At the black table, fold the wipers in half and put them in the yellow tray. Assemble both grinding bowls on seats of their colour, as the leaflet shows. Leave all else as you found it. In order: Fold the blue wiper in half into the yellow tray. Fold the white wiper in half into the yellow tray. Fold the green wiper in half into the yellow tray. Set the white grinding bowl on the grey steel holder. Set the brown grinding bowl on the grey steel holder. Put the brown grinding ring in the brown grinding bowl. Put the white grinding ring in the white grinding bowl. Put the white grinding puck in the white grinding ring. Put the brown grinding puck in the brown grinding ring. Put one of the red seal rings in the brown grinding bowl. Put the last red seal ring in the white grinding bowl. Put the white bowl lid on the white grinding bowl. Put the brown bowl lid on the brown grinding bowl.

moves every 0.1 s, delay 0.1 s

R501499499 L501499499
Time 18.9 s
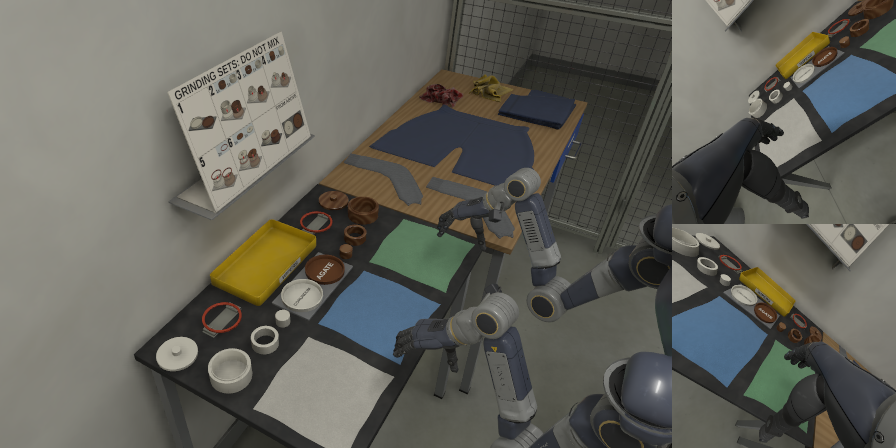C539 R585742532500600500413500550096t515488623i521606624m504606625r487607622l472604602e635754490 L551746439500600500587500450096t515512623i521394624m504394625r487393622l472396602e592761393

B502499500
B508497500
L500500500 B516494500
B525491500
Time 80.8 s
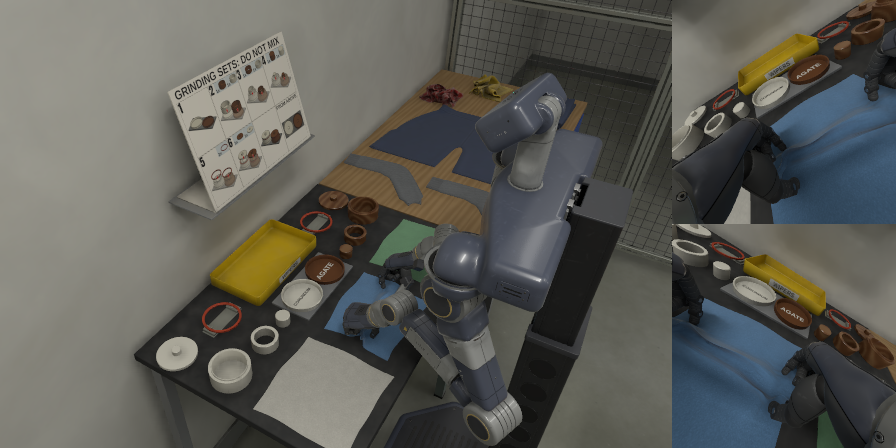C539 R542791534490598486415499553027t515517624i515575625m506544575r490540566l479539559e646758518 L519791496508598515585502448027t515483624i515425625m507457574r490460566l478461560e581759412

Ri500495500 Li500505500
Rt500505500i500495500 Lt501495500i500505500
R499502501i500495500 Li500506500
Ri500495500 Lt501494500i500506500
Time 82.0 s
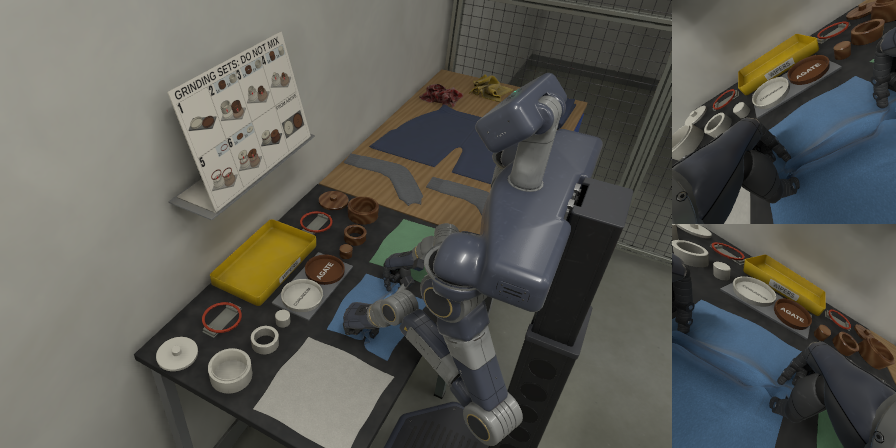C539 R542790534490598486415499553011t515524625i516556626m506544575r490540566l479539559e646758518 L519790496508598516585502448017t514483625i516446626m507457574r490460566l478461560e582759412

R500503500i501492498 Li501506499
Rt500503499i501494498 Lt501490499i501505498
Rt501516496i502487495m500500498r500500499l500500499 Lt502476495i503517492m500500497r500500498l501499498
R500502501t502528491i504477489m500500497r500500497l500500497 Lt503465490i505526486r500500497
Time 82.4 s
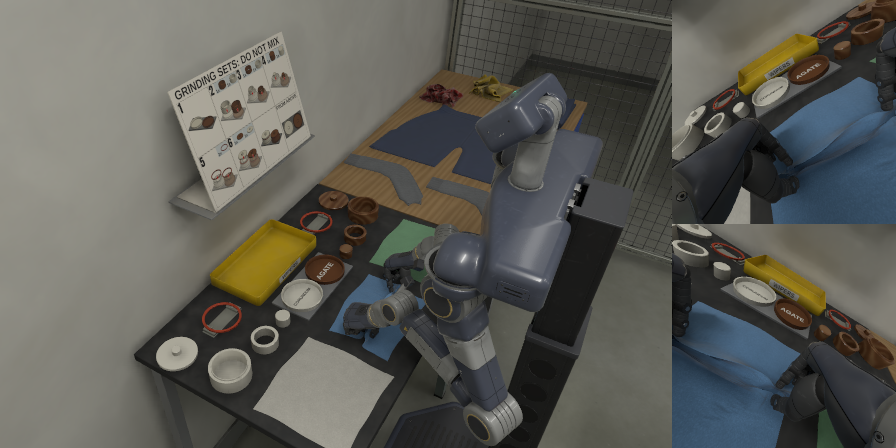C539 R542791534490598486415499553005t515527625i517548625m506544575r490540566l479539559e646758518 L519791496508598515585501448011t514482624i518454624m507457574r490460566l478461560e582759412

Rt504536485i506471483m500500497l501500497 Lt504466488i505524485m500500497r500500497l501500497
R499503501t504537485i506471482m500500497r500500497 Lt504466487i505524483m500500497r500500497l501500497
Rt504537484i506471481m500500497r500500497l501501498 Lm500500497r500500497
Rm500500497l501501498 L499503500t504465487m500500497r500500497l500500498
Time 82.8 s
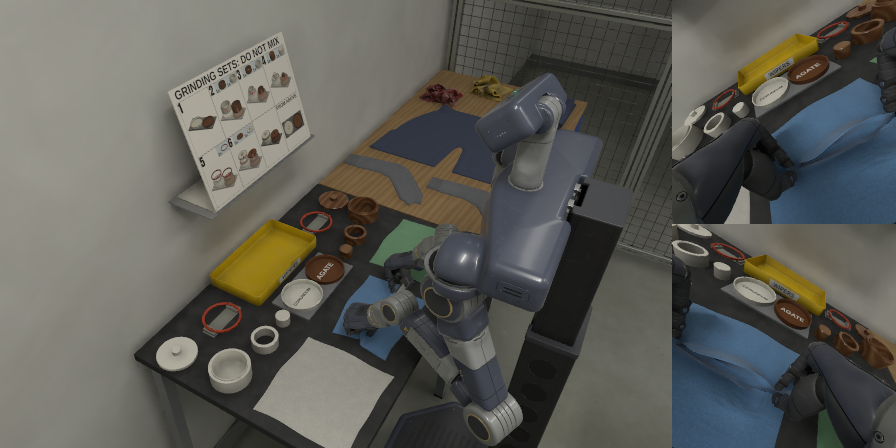C539 R543790534490598486415499552000t514530624i518545624m506544570r491540562l479539556e646758518 L519791496508598516585502448001t515474624i519459622m507456570r490460562l479460556e582759412

R499503501t505538484m500500497r500500497l500500498 Lt504465487m500500497r500500497l500500498
Rm500500497l500500498 Lm500500497l500500498
Rm500500497r499501497l500500498 Lt504465486m500500497r500499497l500499498
Rm500500497l500501498 Lm500500497l500499498
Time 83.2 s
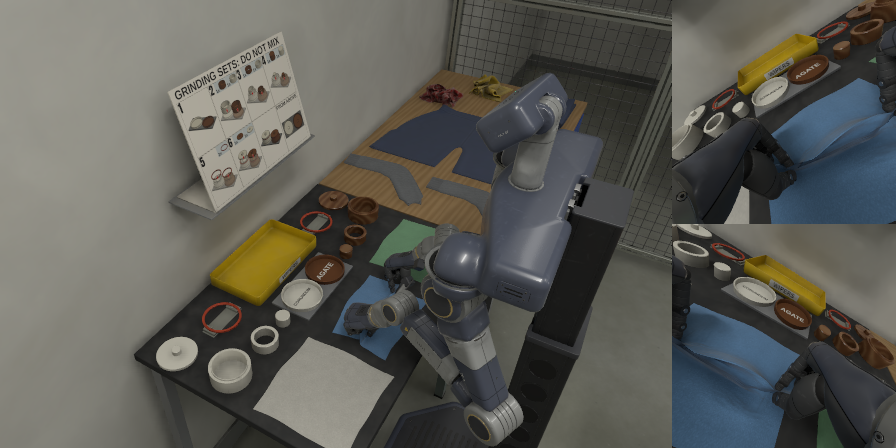C539 R543790534489598486415499552000t514530625i518545624m506544566r491540559l479540553e646758518 L520791496508598516585502448000t514473624i518458622m507456566r490460559l479460553e582759412

R499503501m500500497 Lm500499498
Rm500501498r500501499l500501499 Lr499499499l500499499
Lm500499499
Rr500502499l500501499 Lr500499499l500499499
Lr500498499
hold
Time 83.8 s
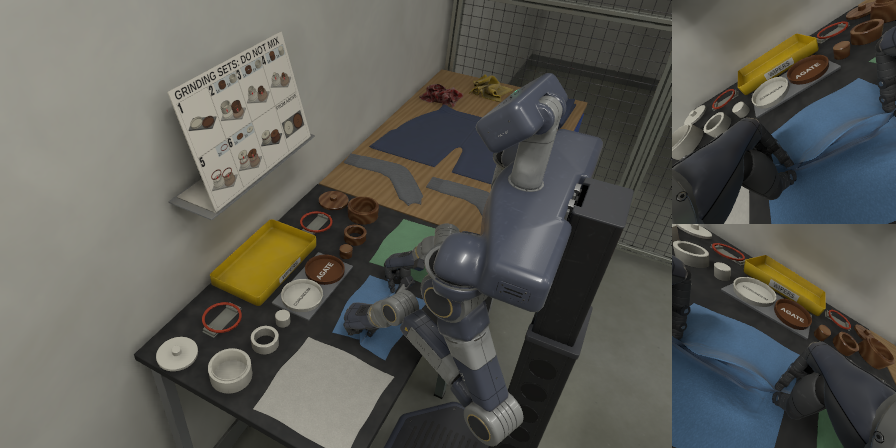C539 R543790534490598486415499552000t514530625i518545624m506545563r490543556l478542551e646758518 L520791496508598516585502448001t514473624i518458622m507455563r490458556l478458551e582759412

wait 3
R499501501 L498501500
R499499501 L498499500
R499496501 L499496501
R500494501t505538483 L500493501t505465486i506526483
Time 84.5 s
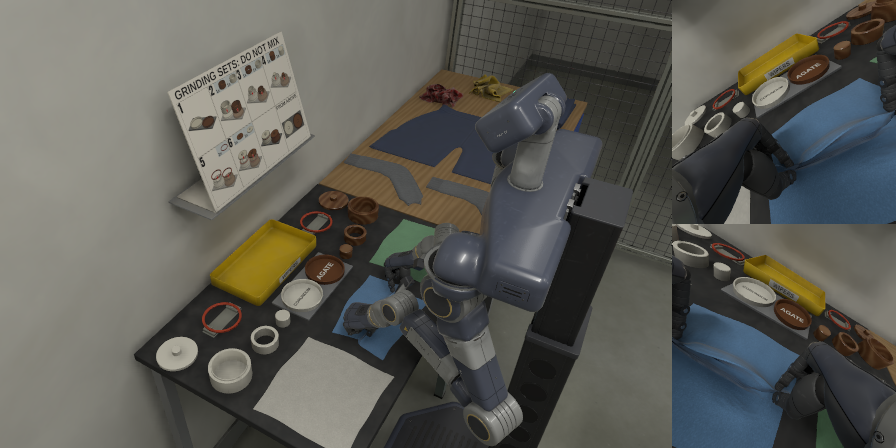C539 R542790534490598486415499553000t514531625i518545624m506545563r490543556l478542551e646758518 L519790496508598515585502448001t514472624i518458622m507455563r490457556l478458551e582759412

R501492500t505535485i506473483 L500492500
R501491500t503527491i504480489m500500499r500501499 L500491500
R500491500t503520494i503486493 L500491499t505464486
R500492500 L501491500
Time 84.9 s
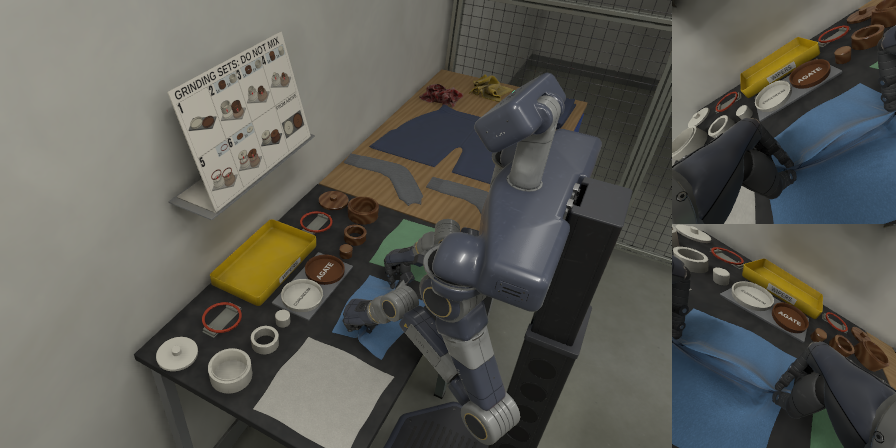C539 R542786534490598486415498553000t514532625i517546624m506545563r490543556l478542551e645758518 L519787496507598516585502448001t514472624i518458622m507455563r490457556l478458551e581760413

R500491500i503485493 L501491500
R501491499 L500491500
R501491499 L500491500
R500491500 L501491500
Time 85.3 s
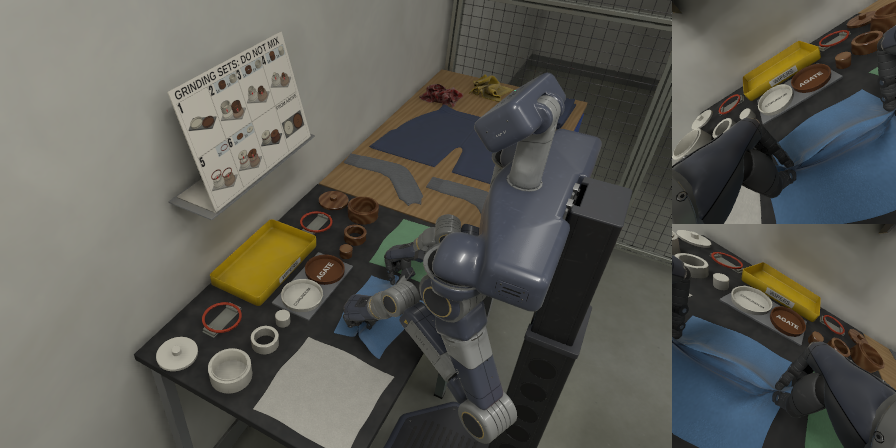C539 R542782534490598486415498553000t514532625i517547624m507545562r490543555l478542551e644759519 L519783496507598516585502448001t514472624i518458622m507455563r490457556l478458551e580761414

R500492500 L501492499
R500493500 L500494500
R500495499 L500495500
R501497499 L501496500
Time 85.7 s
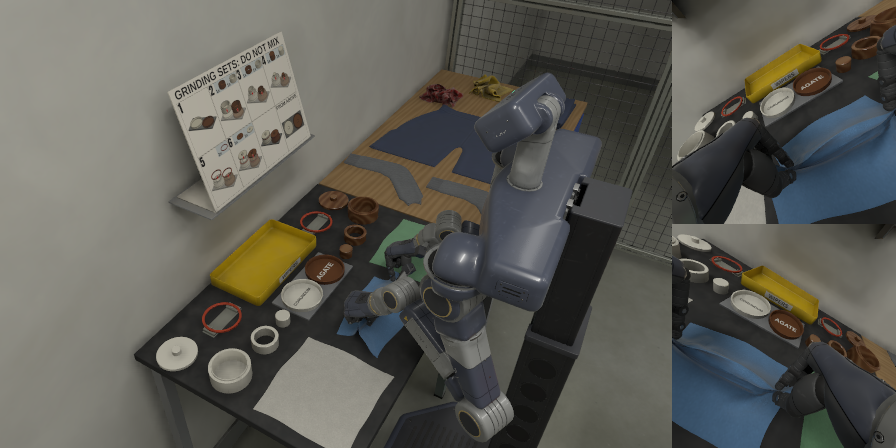C539 R542779534490598486415498553000t514532625i517546624m507545562r490543555l478542551e642760520 L519780496507598516585502448001t514472624i518458622m507455563r490457556l478458551e578762415

R501498500
hold
hold
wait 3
R501497500500500501500 L500496499
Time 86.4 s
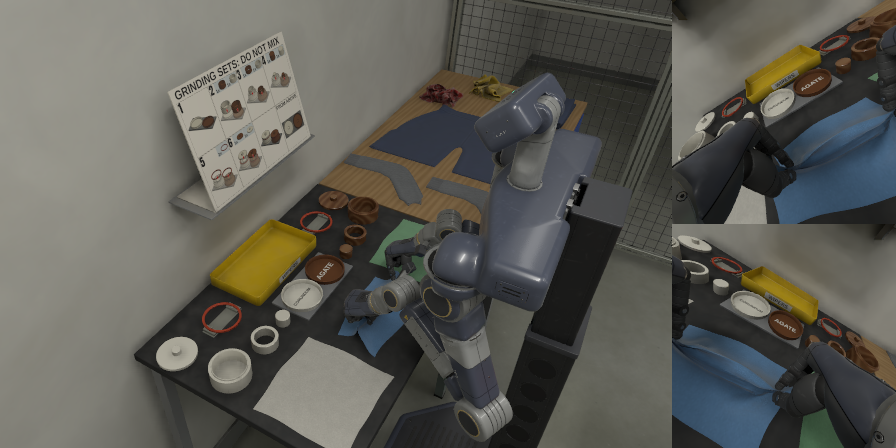C539 R542778534490598486415498553000t514532625i517546624m507545562r490543555l478542551e641761520 L519779496508598516585502448001t514472624i518458622m507455563r490457556l478458551e578762416

R501493500501500501500 L500492499501500501500
R501490499501500501500 L500489499
R500487499501499502500 L501487499501500502500
R500485500502499503500 L501485499502499502500
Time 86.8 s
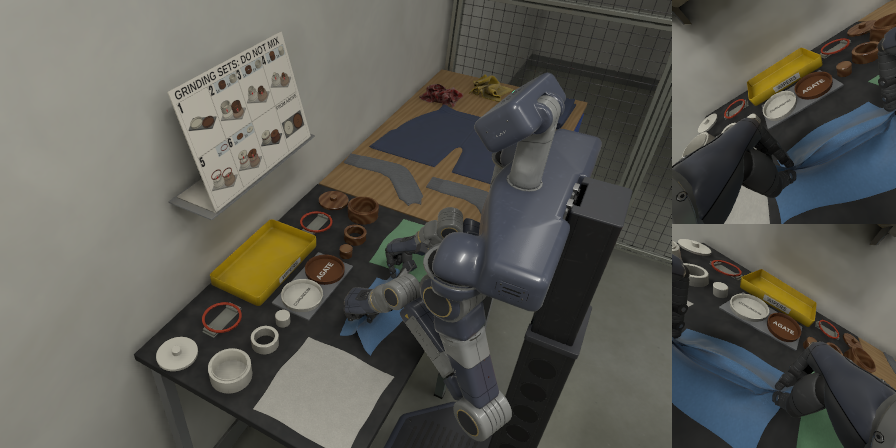C539 R543776534488598487415497553000t514532625i517546624m507545562r490543555l478542551e641761520 L519776496507598516585503448001t514472624i518458622m507455563r490457556l478458551e578762416

R500485500502499503500 L501484499502499502500
R500485500502500503500 L500484500502500503500
R500485500502500503500 L500484500502500503500
R500484500502499503500 L500484500502499504500
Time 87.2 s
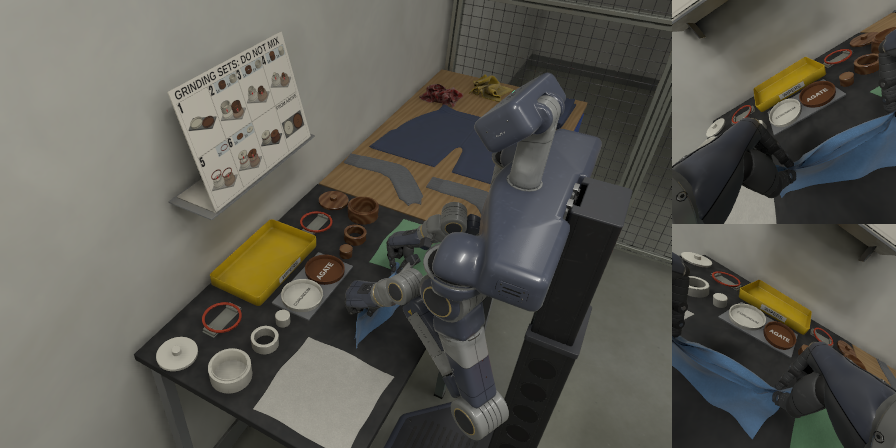C539 R542769534484598490415492552000t514532625i517547624m507545562r490543555l478542551e640761521 L519769496503598519585508449000t514472624i518458623m507455563r490457556l478458551e576763417

R499485500502499504500 L500484500502499504500
R497485501502499504500 L499485501502499504500
R496485502503499504500 L498485502502500504500
R495485503503500505500 L496486502503500505500
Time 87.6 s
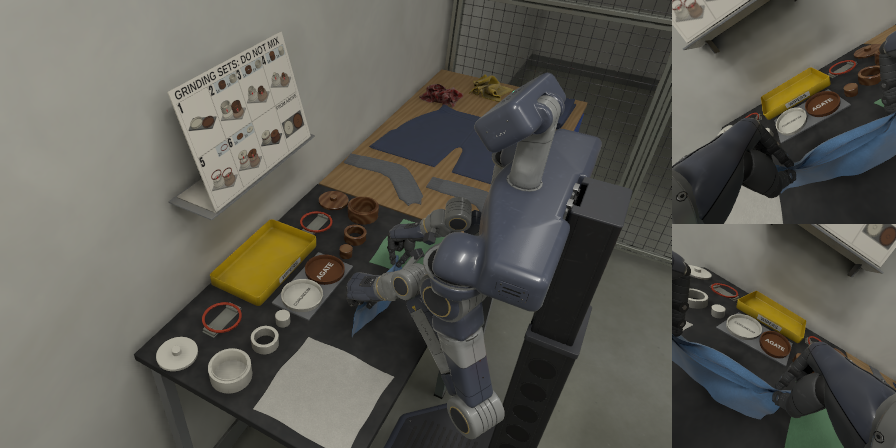C539 R541763535479597492415485550000t514532625i517547624m507545562r490543555l478542551e638762522 L518762496497597522586514450000t514472624i518458623m507455563r490457556l478458551e574764418

R495486503503500506500 L495486502503499505500
R495487503503499505500 L495487502503499505500
R495489503503499504500 L495489503503500505500
R496492503502500504500 L497492502502500504500
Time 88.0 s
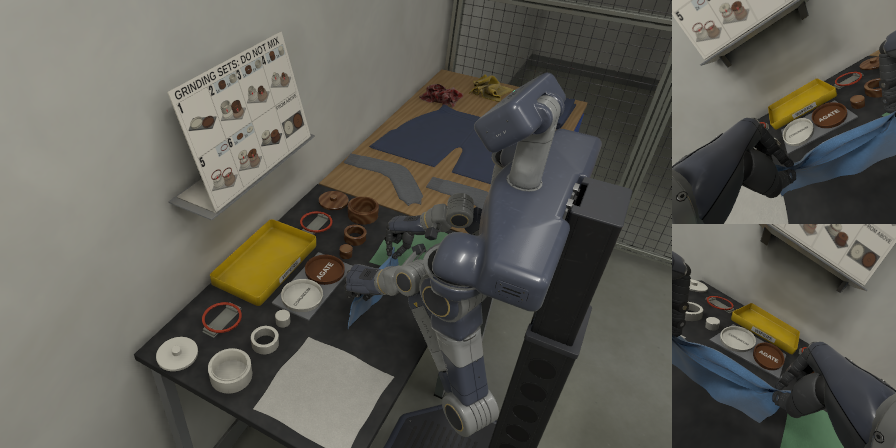C539 R538756536471596497416477549000t514532625i517547624m507545562r490543555l478542551e635763523 L516756498489596526585523452000t514472624i518457623m507455563r490457556l478458551e572764420

R498494501501500503500 L498494501501500503500
hold
R500499500 L500499500
hold
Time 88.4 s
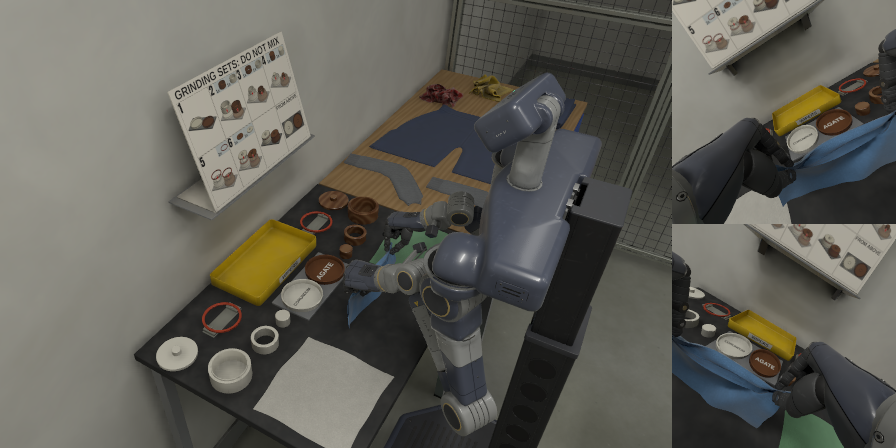C539 R537754537468595499417472548000t514532625i517547624m507545562r490543555l478542551e634764524 L514754498485595528583527452000t514472624i518457623m507455563r490457556l478458551e572765420

hold
hold
hold
hold
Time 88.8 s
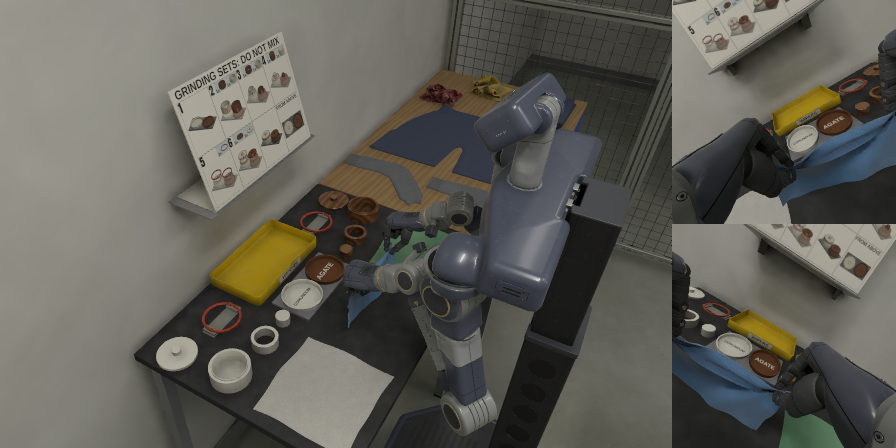C539 R537754537468595499417472548000t514532625i517547624m507545562r490543555l478542551e634764524 L514754498485595528583527452000t514472624i518457623m507455563r490457556l478458551e572765420

hold
hold
hold
hold
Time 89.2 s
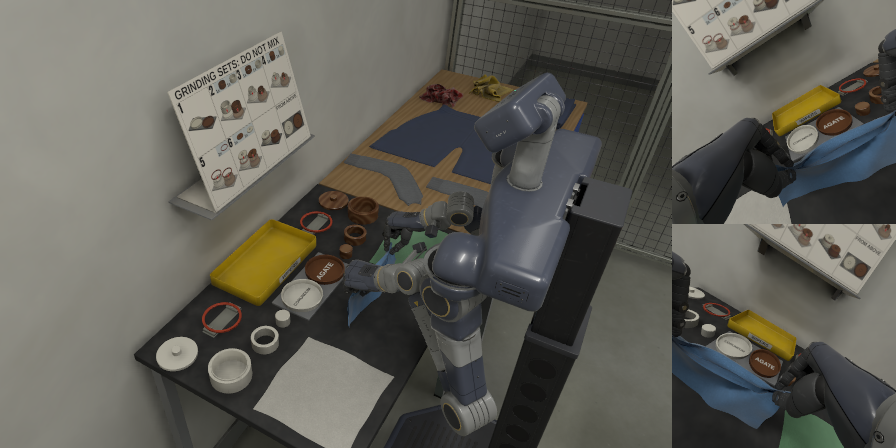C539 R537754537468595499417472548000t514532625i517547624m507545562r490543555l478542551e634764524 L514754498485595528583527452000t514472624i518457623m507455563r490457556l478458551e572765420

hold
hold
R500499500 L500499500
R496499502 L496499503501500500500
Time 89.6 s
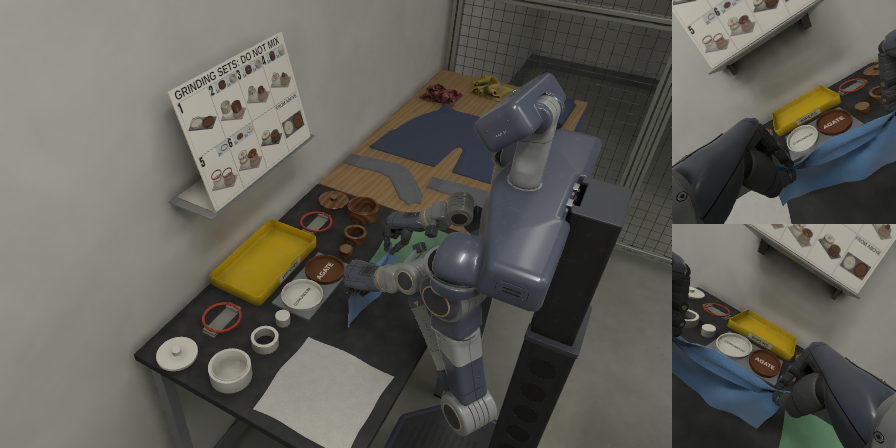C539 R537754537468595498417472548000t514532625i517547624m507545562r490543555l478542551e634764524 L514754498485595528583527452000t514472624i518457623m507455563r490457556l478458551e572765420

R492499506 L491499505
R487498509501500501500 L486498508501500501500
R482497511 L482497511
R480497513501501501500 L479497513501500502500
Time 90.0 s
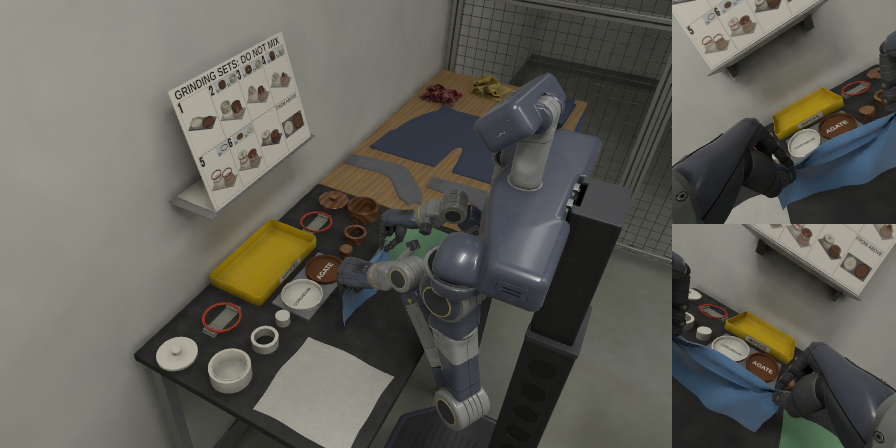C539 R532753540467594499417471548000t514532625i517547624m507545562r490543555l478542551e629766525 L509753501485594530583529452000t514472624i518457623m507455563r490457556l478458551e569766424

R479497514501501502500 L478497514
R478497514 L478497514501501502500
R478497514501500502500 L478497514
R478498514 L478498514501500501500
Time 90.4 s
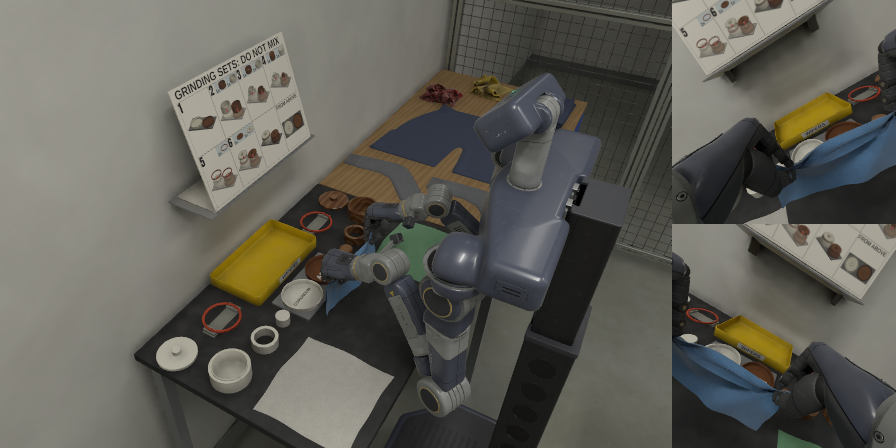C539 R522752547465594500418469548000t514532625i517547624m507545562r490543555l478542551e617768528 L499752508483594531582531452000t514472624i518457623m507455563r490457556l478458551e561768434

R479498514 L478498514501500502500
R479498513501501501500 L478498513501500502500
R478498514501501502500 L478498513
R478498514 L478498514501500501500
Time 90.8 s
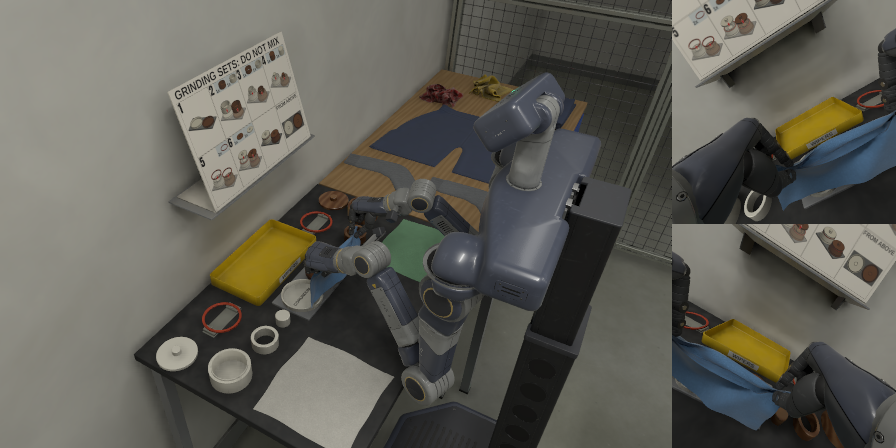C539 R512752553464593502419468548000t514532625i517547624m507545562r490543555l478542551e606768532 L489752514481593531582533452000t514471624i518457623m507455563r490457556l478458551e553768441

R479498514501500501500 L478499514501500502500
R478499514501500501500 L477499513
R478499514501500502500 L477499513501500501500
R478500514t502522493i503483492 L478499514501500501500
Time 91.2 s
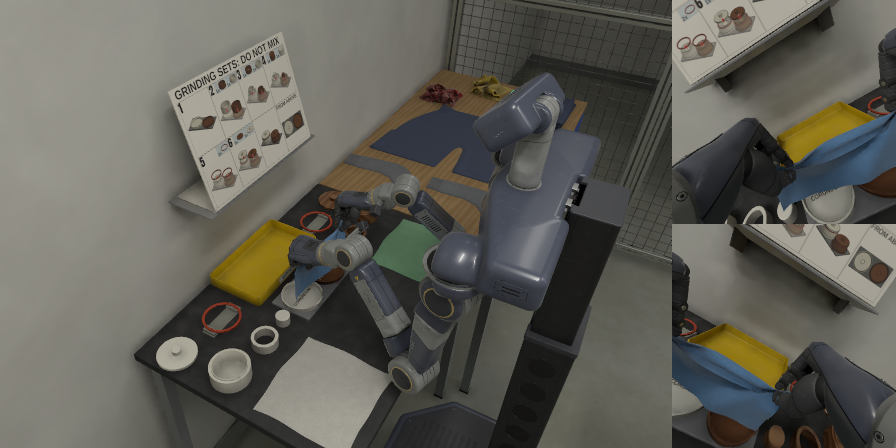C539 R501751559463593502419466548000t514532625i517547624m507545562r490543555l478542551e598767536 L478751521480593532581534452000t514471624i518457623m507455563r490457556l478458551e546767447

R478500514t503525491i504480490m500500501 L478499514501500502500
R478500514t503521493i503483492 L478500514
R478499514501500502500 L478500514501500501500
R478500514t503520494i503485493 L478500514
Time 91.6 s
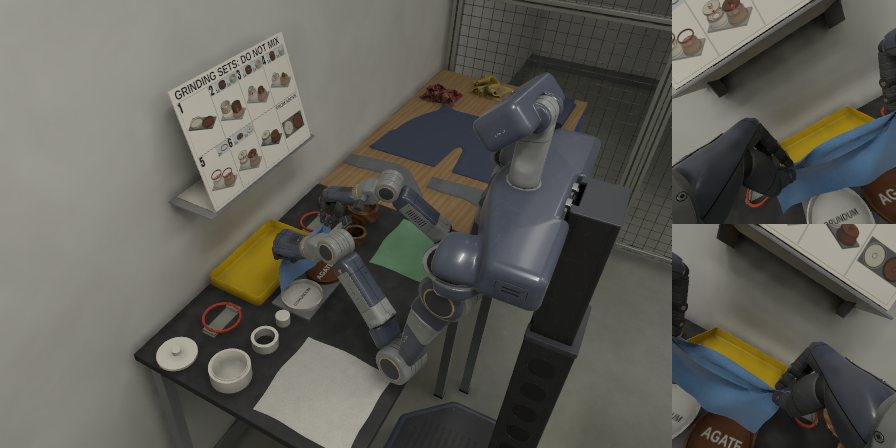C539 R491752566462592503419465548000t514532625i518546624m506545563r490543555l478542551e590765540 L468752527479592533580535452000t514471624i518457623m507455563r490457556l478458551e539765452

R478500514t503523492i503482491 L478500513501500501500
R478500514t503527490i504479489 L477500513
R478500514501500501500t504530488i505476486 L477500514501500501500
R478500514t504533486i505473484 L478500513
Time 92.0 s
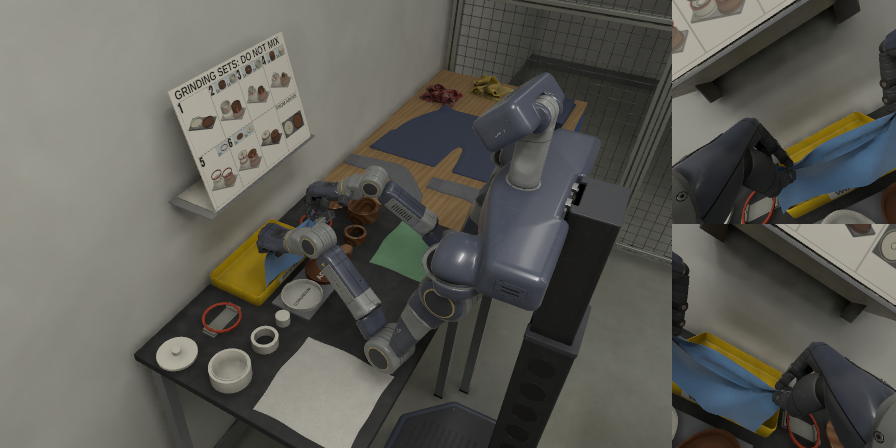C539 R480752572461592503420464547000t514532625i518546624m506545563r490543555l478542551e583763544 L457752534478592534580536453000t514471624i518457623m507455563r490457556l478458551e533762457

R479500514t505536484i506471481 L478501513
R479501513500501501500t505537483i506469480 L478501513
R478502513 L478502512
R477504513 L478503512
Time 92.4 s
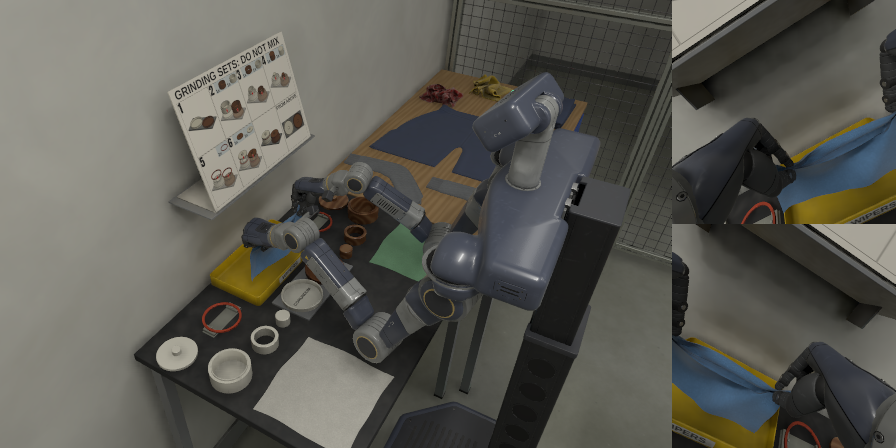C539 R470753579460592504420463548000t514532625i518546624m506545563r490543555l478542551e576759547 L447753540478591534580537453000t514471624i518457623m507455563r490457556l478458551e526758462

R478505513 L478505512
R479507513 L478507512
R479508512 L478508512
R479510512 L479509512
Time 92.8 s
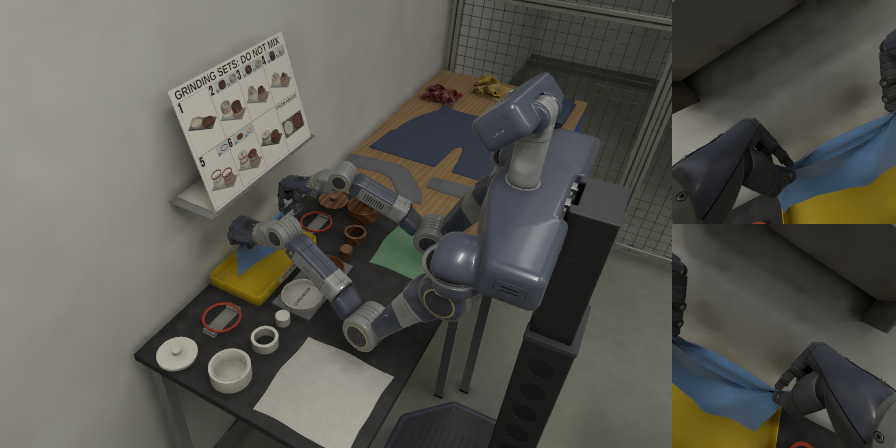C539 R460756585460592504420463548000t514532625i518546624m506545563r490543555l478542551e570754551 L437756546478591534580537453000t514471624i518457623m507455563r490457556l478458551e520753466

R480510511 L480510511
R483510510 L482511509500499501500
R486510508 L486511507
R490509506 L490508506
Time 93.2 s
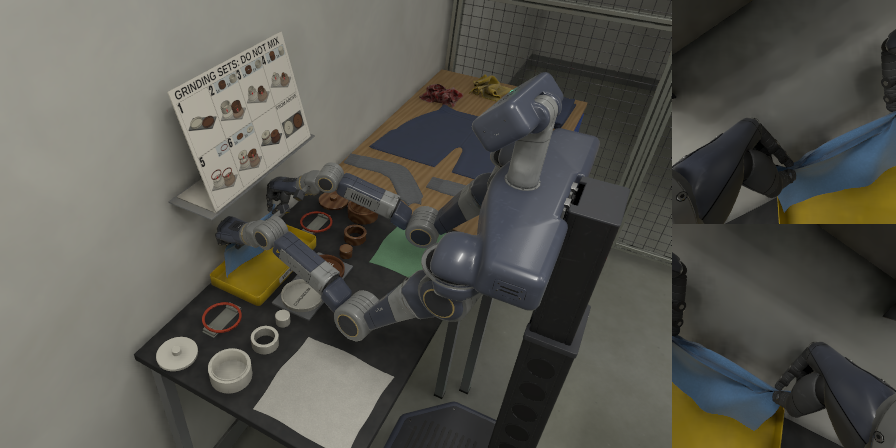C539 R451761590460592504420463548000t514532625i518546624m506545563r490543555l478542551e564749553 L428761551478591534580537453000t514471624i518457623m507455563r490457556l478458551e515748470

R494506503 L494505504
R498502501t505534486i506472483m500500499 L498503501
Rt503526491i504479489
Rt503519494i503485493
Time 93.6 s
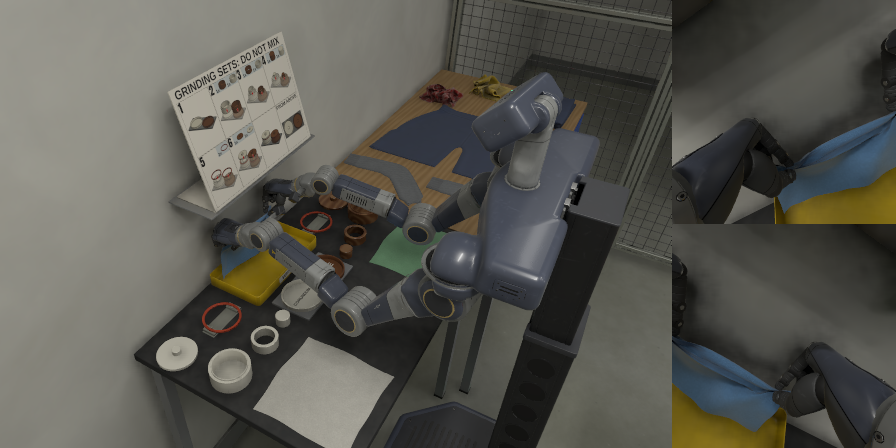C539 R448763591460591504420463548000t514532625i518547624m506545563r490543555l478542551e562747554 L425763553477591534580537453000t514471624i518457623m507455563r490457556l478458551e514745471

Rt503519494
hold
hold
hold
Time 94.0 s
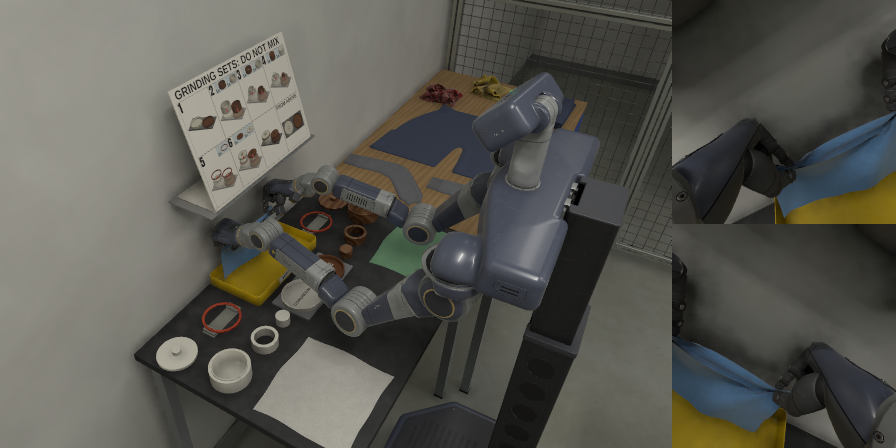C539 R448763591460591504420463548000t514532625i517547624m507545562r490543555l478542551e562747554 L425763553477591534580537453000t514471624i518457623m507455563r490457556l478458551e514745471

R502498499
hold
hold
hold
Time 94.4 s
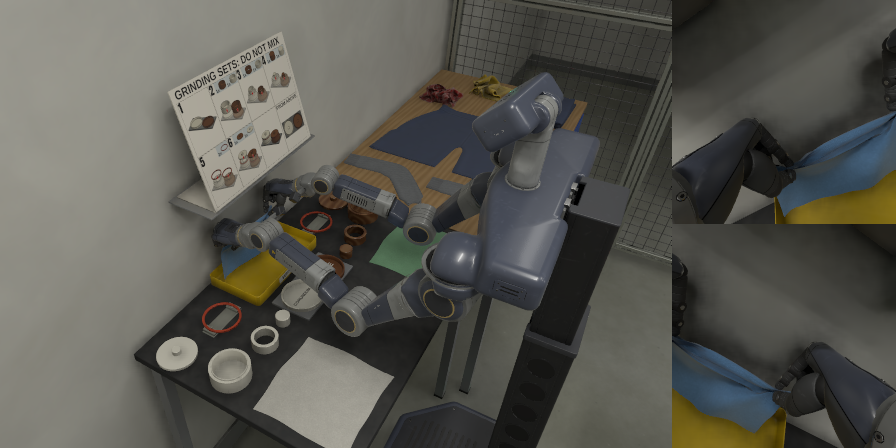C539 R448763591460591504420463548000t514532625i517547624m507545562r490543555l478542551e562747554 L425763553477591534580537453000t514471624i518457623m507455563r490457556l478458551e514745471

hold
hold
hold
hold
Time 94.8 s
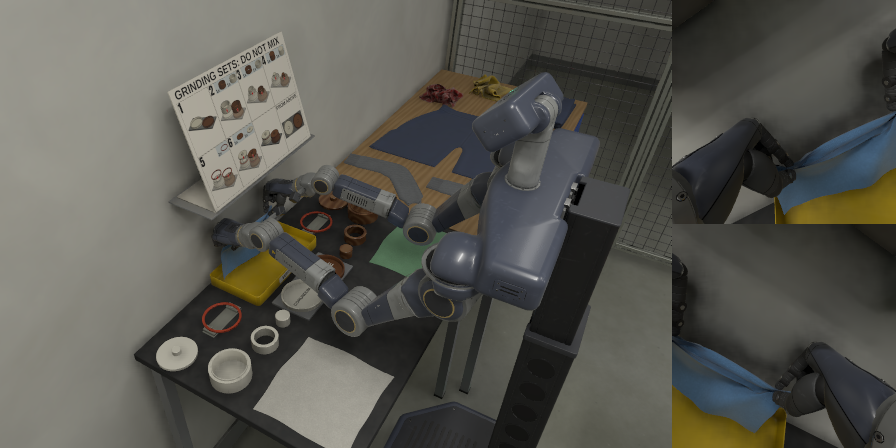C539 R448763591460591504420463548000t514532625i517547624m507545562r490543555l478542551e562747554 L425763553477591534580537453000t514471624i518457623m507455563r490457556l478458551e514745471

hold
R500501499 L500501499
R500504499 L500503499
R500506499501499500500 L500506499500501500500
R500508499 L501508499i506527482
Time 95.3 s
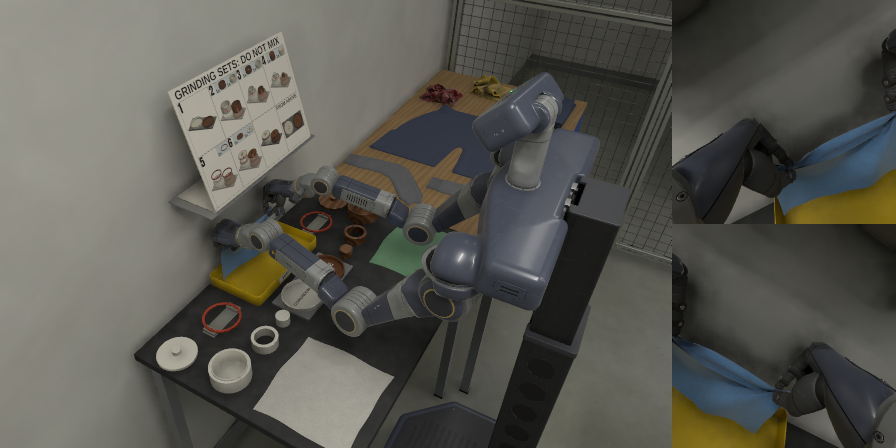C539 R448764591460591504420463548000t514532625i517547624m507545562r490543555l478542551e562747554 L425764553477591534580537453000t514471624i518457623m507455563r490457556l478458551e514745471

R500509499 L501508499
R501508499 L502508499
R503507498 L503507498
R505507497 L505506497
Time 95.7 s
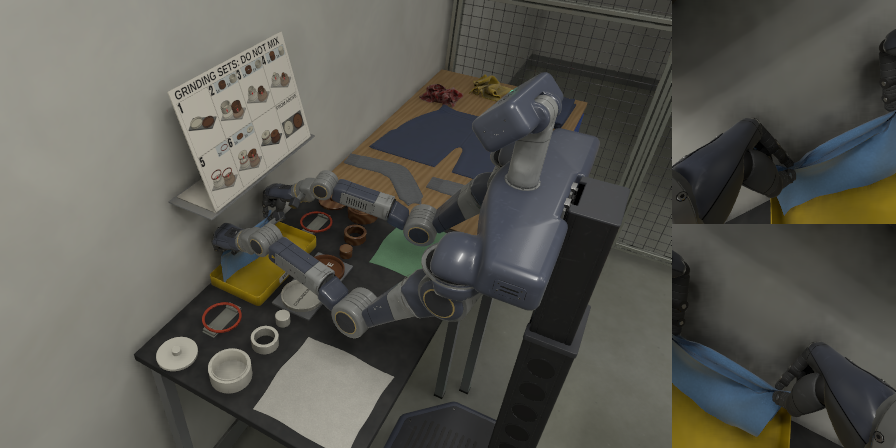C539 R448768591460591504420463547000t514532625i517547624m507545562r490543555l478542551e563748553 L425768552478591534580537452000t514471624i518457623m507455563r490457556l478458551e514746470

R508506495 L508506496
R510505494499500500500 L510506495
R510505494499500499500 L510506494499500499500
R509506495 L509505494
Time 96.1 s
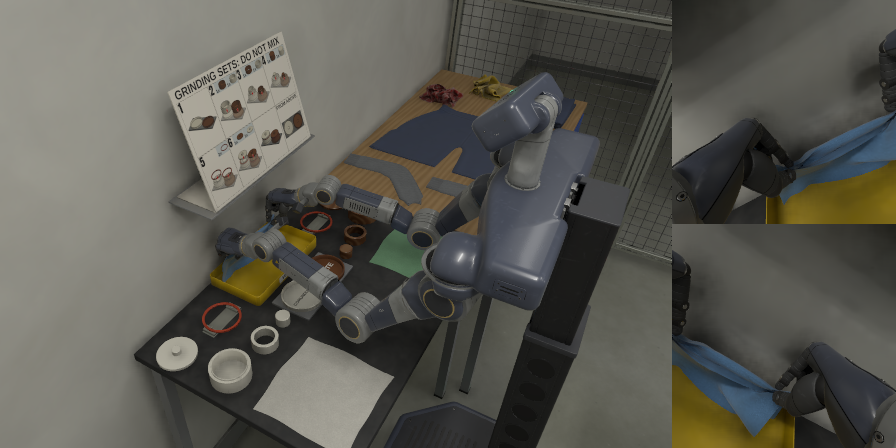C539 R450771589460591504420463547000t514532625i517547624m507545562r490543555l478542551e565751552 L427771551478591534580537452000t514471624i518457623m507455563r490457556l478458551e517749469

R508506495500500499500 L508506495499500499500
R508506495499500498500 L508506496
R508506495 L508506496499500498500
R508506496499500498500 L508506495
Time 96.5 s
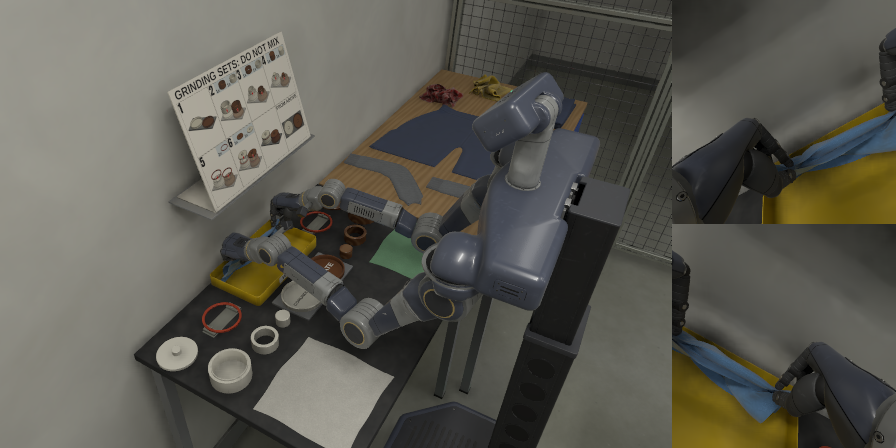C539 R454774587462592503419465548000t514532625i517547624m507545562r490543555l478542551e568753551 L431774549479592533580535452000t514471624i518457623m507455563r490457556l478458551e519752467

R508506496499500498500 L508505495499500498500
R508505495499500498500 L508506495499500498500
R508506495499500498500 L508506495499500498500
R507506495499500498500 L508505496499500498500
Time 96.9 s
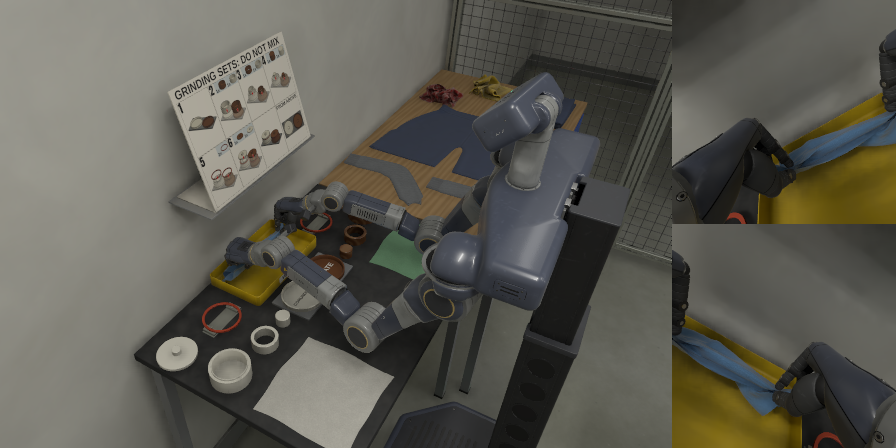C539 R457777585464593501418468548000t514532625i517547624m507545562r490543555l478542551e570755550 L434777547482593531581532452000t514471624i518457623m507455563r490457556l478458551e521754466

R508505496499500498500 L508505496499500498500
R508505496499500498500 L508506495499500498500
R508506495498500498500 L508506495499501498500
R508505495498500498500 L507505495499501498500
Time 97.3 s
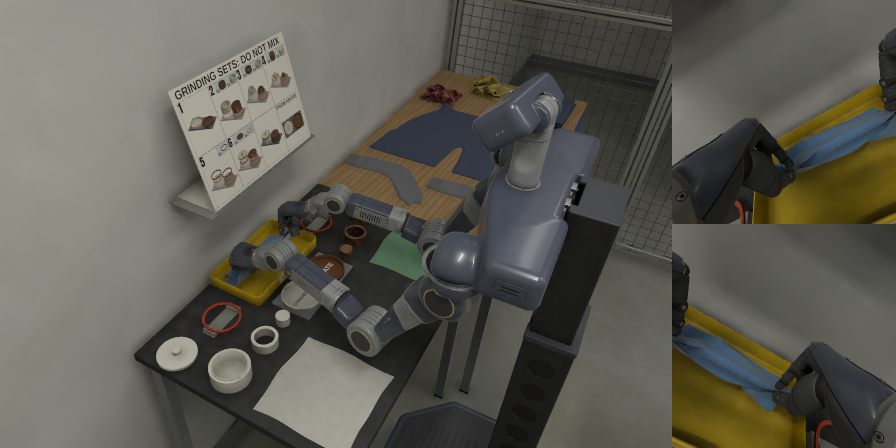C539 R461780584467594500417471549000t514532625i517547624m507545562r490543555l478542551e572756549 L438780545485594530582529451000t514471624i518457623m507455563r490457556l478458551e523755464

R508505496499500498500 L508505495498500498500
R508505496499500498500 L508505495498500498500
R508505496499500498500 L507504496499500498500
R506504496 L506504496
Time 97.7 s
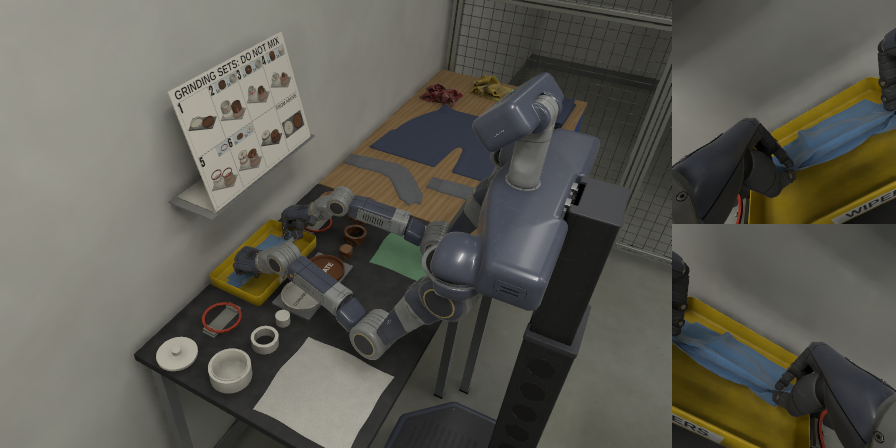C539 R464783582470595498417475549000t514532625i517547624m507545562r490543555l478542551e574758548 L441783543488595528583525450000t514471624i518457623m507455563r490457556l478458551e525757463

R505502497499500499500 L505503497499500499500
R504501497 L504502498
hold
hold
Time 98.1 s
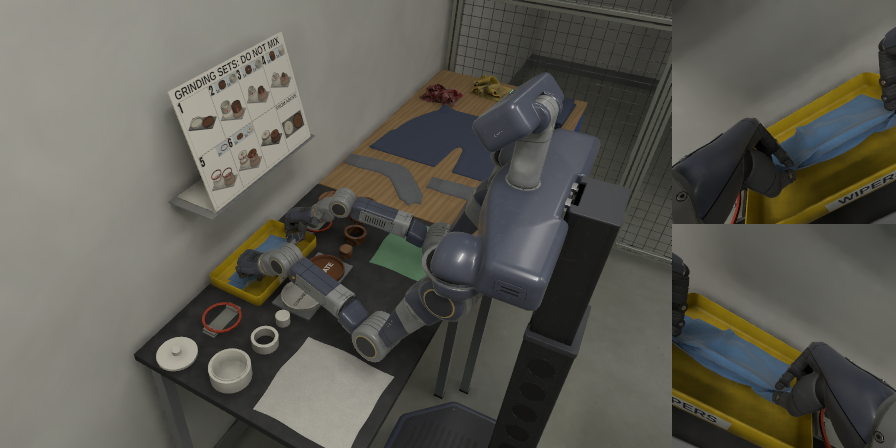C539 R466784581472596497416477550000t514532625i517547624m507545562r490543555l478542551e576759547 L443784542490596526583523450000t514471624i518457623m507455563r490457556l478458551e526757462

hold
hold
hold
L501498499
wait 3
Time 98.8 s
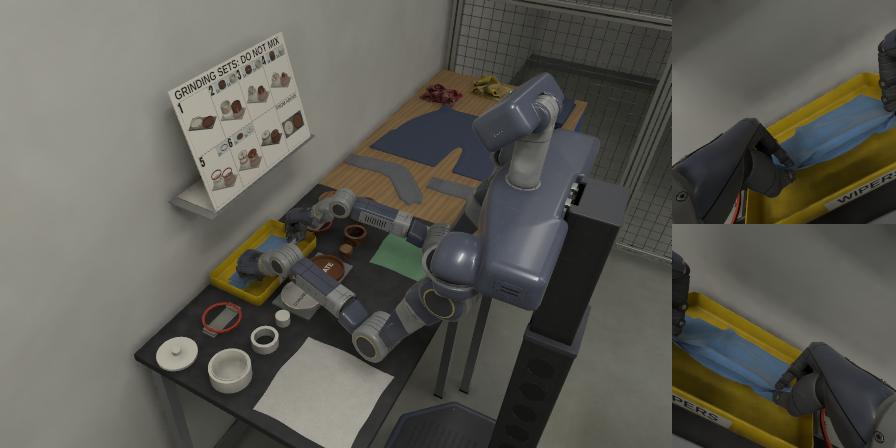C539 R466784580472596497416477550000t514532625i517547624m507545562r490543555l478542551e576759547 L443784542490596526583523450000t514471624i518457623m507455563r490457556l478458551e526758462

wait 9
R502499499500500499500 L502499499500500499500
R503499498 L503499498
R504499498499500498500 L504499497499500498500
R505499497498500497500 L505499497498499497500
R504498497498500497500 L505498497498499497500
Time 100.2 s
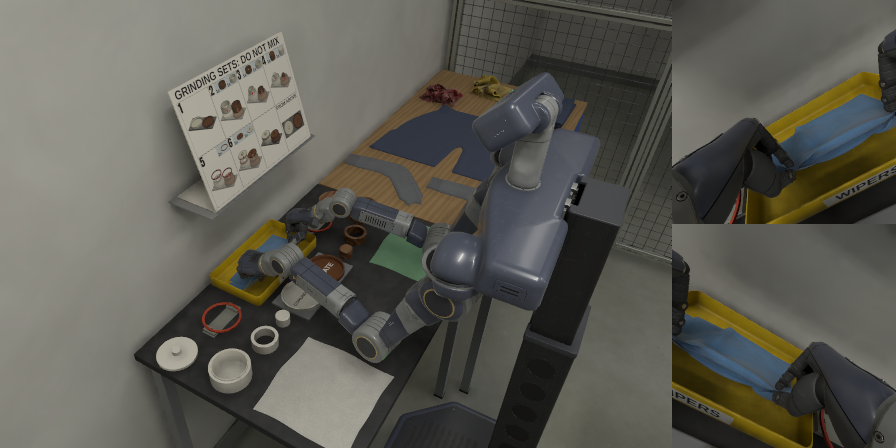C539 R467785580474596496416479550000t514532625i517547624m507545562r490543555l478542551e576759547 L444784541492596526584521450000t514471624i518457623m507455563r490457556l478458551e526758462

R504498497499500498500 L505499498498500498500
R504498498499500498500 L504499498499500498500
hold
R502499499
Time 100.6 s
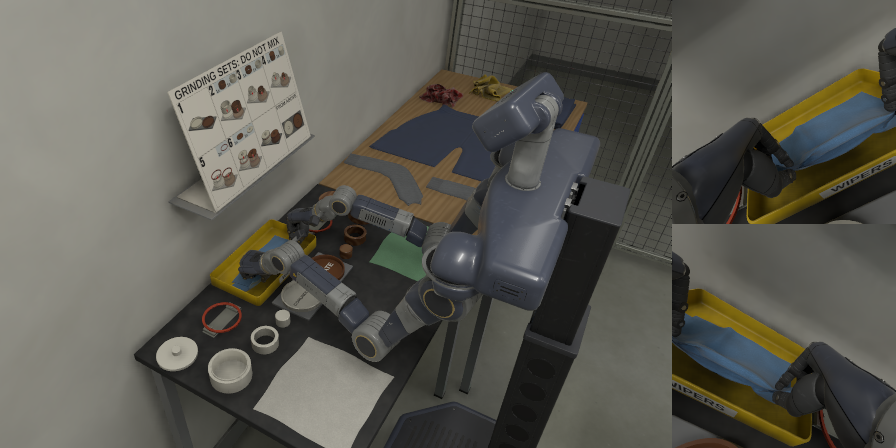C539 R469784579477597494415484550000t514532625i517547624m507545562r490543555l478542551e575758547 L446784540495597523585516450000t514471624i518457623m507455563r490457556l478458551e526757463

hold
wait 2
R500499500t502517494i502488494m500500501r500499501l500500501 Lt504468487i505523485m500500501r500500501l500500501
R500499500499500499500t502508497i500501499m500499505r500498504l501499504 L501499500499500499500t503481494i501505496m500501505r500502503l500500503
R500498500t501497499i497516501m500501508r500497508l501498506 L500499500t502497499i498483502m500501509r500501505l501502506
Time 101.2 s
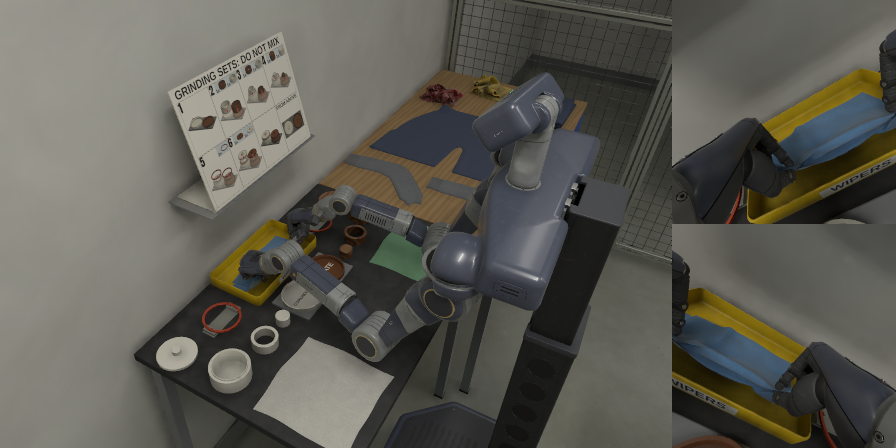C539 R469784579478597493415484550000t514532625i518547624m507545562r490543556l478542551e575758547 L446784540495597523585516450000t514471624i518457623m507455563r490457556l478458551e526757463

Rt501492500i497521501m500499509r500499505l501498506 L500498500t501504500i498479502m500499507r500501505
R500498500t500490501i497518501m500499507 Lt501507501i497476502m500500506l500501503
R500498500t500494500i499508500r500500502l500499503 L500498500500501500500i498487501r500500502l500500502
R500498500t500498500l500500502 Li499496500r500500502
